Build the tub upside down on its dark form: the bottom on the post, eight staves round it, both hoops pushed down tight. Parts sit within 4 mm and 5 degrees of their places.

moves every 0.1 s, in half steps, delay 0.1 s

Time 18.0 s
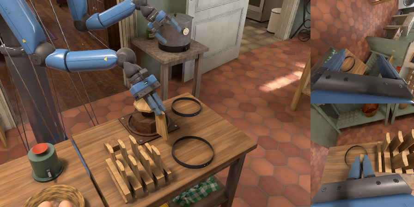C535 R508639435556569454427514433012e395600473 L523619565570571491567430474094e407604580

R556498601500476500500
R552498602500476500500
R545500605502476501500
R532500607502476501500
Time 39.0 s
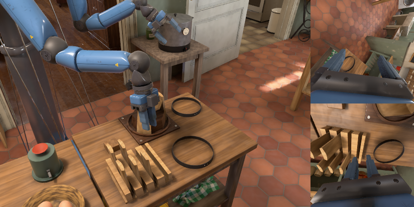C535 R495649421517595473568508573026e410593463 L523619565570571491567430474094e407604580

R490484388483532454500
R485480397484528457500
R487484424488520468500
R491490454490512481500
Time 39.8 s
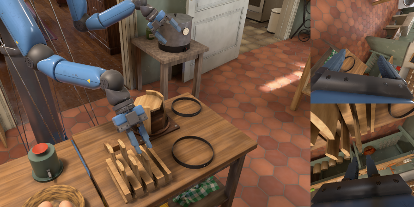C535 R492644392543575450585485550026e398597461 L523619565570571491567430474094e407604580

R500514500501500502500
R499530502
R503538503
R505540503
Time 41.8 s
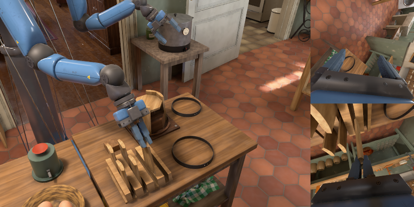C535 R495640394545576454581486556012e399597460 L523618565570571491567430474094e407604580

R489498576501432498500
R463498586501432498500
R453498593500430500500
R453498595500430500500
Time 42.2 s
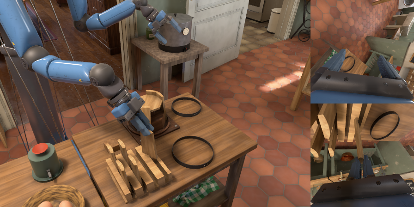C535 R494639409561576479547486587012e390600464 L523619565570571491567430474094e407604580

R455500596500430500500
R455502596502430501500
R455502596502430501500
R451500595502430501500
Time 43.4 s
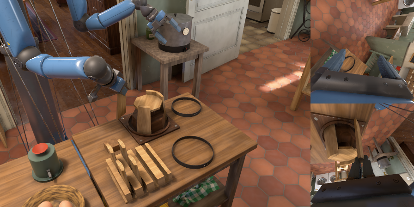C535 R467640472521576562412487546012e383603470 L523618565570571491567430474094e407604580

R540532537500468500500
R529528509
R513516497
hold
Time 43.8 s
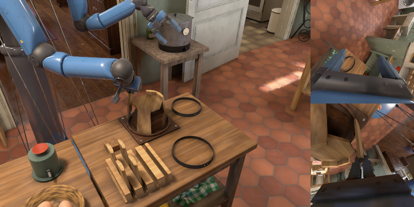C535 R475646481504576565404486522012e397599468 L523619565570571491567430474094e407604580

R496498499500500500500
hold
R502500501
R504504499
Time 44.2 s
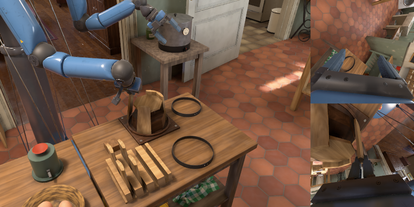C535 R475647481504576565403486522012e397599468 L523618565570571491567430474094e407604580

R506510500
R507514498500502500500
R507518498
R505518497
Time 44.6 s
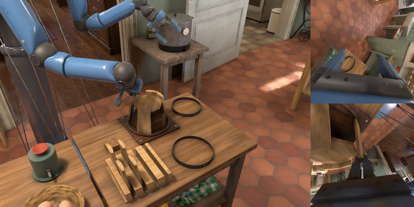C535 R476649481504576565404486522012e398598468 L523619565570571491567430474094e407604580

R502516499
R502512499
R500508500502500501510
hold
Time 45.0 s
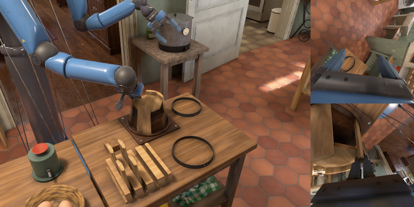C535 R477653481504576565404486523012e400598467 L523619565570571491567430474094e407604580

R500502500500500500500
hold
hold
hold
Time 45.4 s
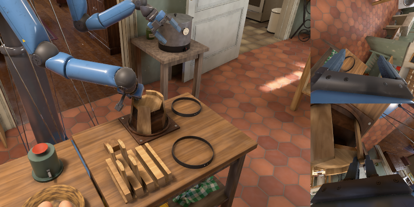C535 R477653481504575566404486523022e400598467 L523619565570571491567430474094e407604580

hold
hold
R500484500
R503468497500500500504
R509456482497496495500
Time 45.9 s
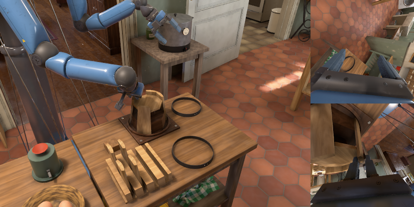C535 R478651480504575566404486523022e400598467 L523619565570571491567430474094e407604580

R514454460492490490500
R515472427484482483500
R513492402479476478500
R508502388479472478500
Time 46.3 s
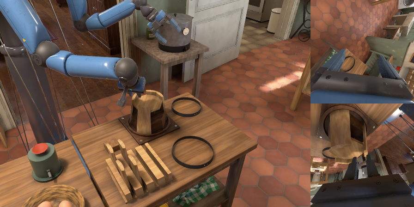C535 R480644469506580559401497514026e402596464 L523619565570571491567430474094e407604580

R503504385477468477500
R495504385476468481500
R488504385477468484500
R482504386479466486500
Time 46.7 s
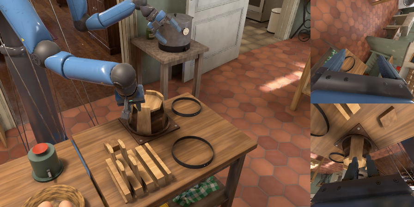C535 R480645443506588547401513490026e406593457 L523619565570571491567430474094e407604580

R478504387478464490500
R473504390479464493500
R469502395481466493500
R472502416485474496500
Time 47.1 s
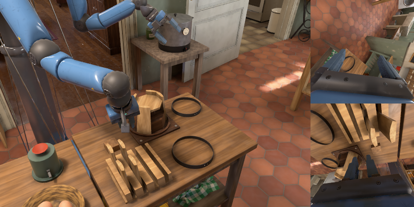C535 R475646419502594534409516462026e409588448 L523619565570571491567430474094e407604580

R478502443490482499500
R489500472494490498500
R498500493
hold
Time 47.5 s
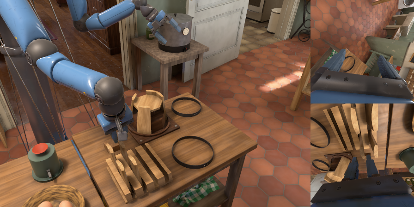C535 R471646408500596528415515450026e409586443 L523619565570571491567430474094e407604580

hold
hold
hold
R499512502
R499526502
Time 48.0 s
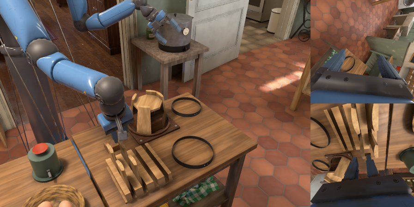C535 R471646408500596528414515450026e409586443 L523619565570571491567430474094e407604580

R501538502
R503538503
R503526503500498500500
R502512501500498500474
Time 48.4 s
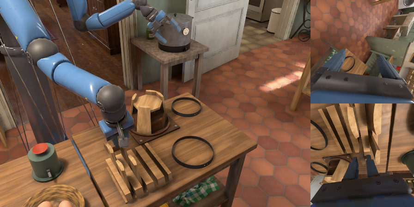C535 R471653409500596528414515450026e410586443 L523619565570571491567430474094e407604580

hold
hold
hold
hold
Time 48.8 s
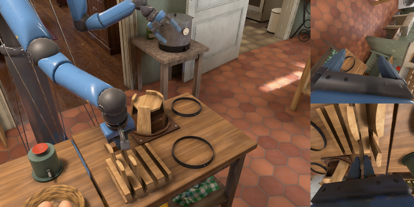C535 R471655409500596528415515450012e411585442 L523619565570571491567430474094e407604580

hold
R500496500
R498482499
R495466497
R493446496
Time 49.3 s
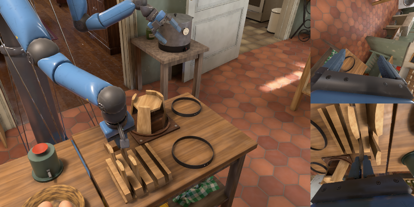C535 R471652409500596528415515450012e410586443 L523619565570571491567430474094e407604580

R495434497502502501500
R512448509500510500500
R531472523499520502500
R536490536499540502500
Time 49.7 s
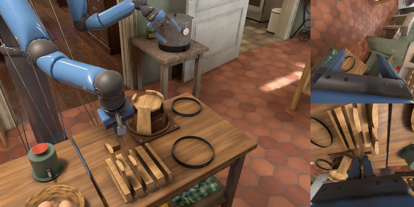C535 R472641410501596528412515454012e409586443 L523618565570571491567430474094e407604580

R531496541499560502500
R515500545500568500500
R501500544500568500500
R494500546500568500500
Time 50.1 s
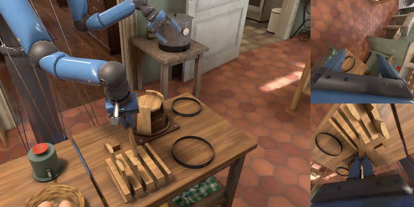C535 R478641418512596524401513496012e407590449 L523619565570571491567430474094e407604580

R494498546500568500500
R497498543500568500500
R498500541500568500500
R500502541500570500500
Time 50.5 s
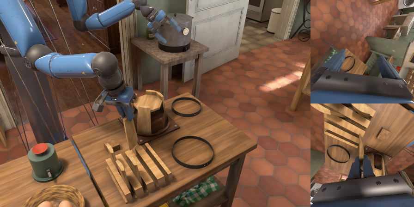C535 R477640428523596515412514546012e398597459 L523618565570571491567430474094e407604580

R499500543500570500500
R497498543500568500500
R496500540501568498500
R496500538501570498500
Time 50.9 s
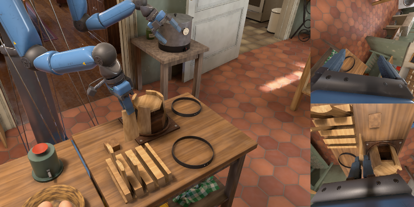C535 R477640437527596501447514584012e390601467 L523619565570571491567430474094e407604580

R496500538502568501500
R499500537502568501500
R499500537500568500500
R496498538500570500500
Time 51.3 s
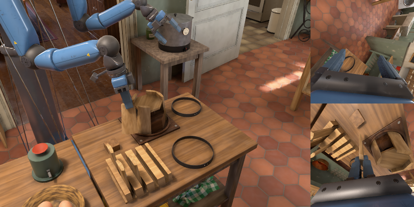C535 R476641446524596488496514599012e387602472 L523619565570571491567430474094e407604580

R496498538500570500500
R497502536500568500500
R495504536500568500500
R493510535502570501500
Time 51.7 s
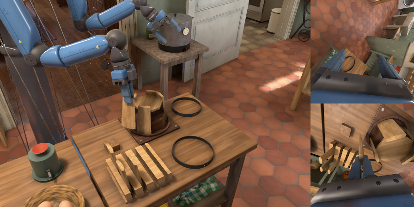C535 R476641454515596476545515588012e389602475 L523619565570571491567430474094e407604580

R495514534500568500500
R502522532500556500500
R509526529501542498500
R511526521501524498500
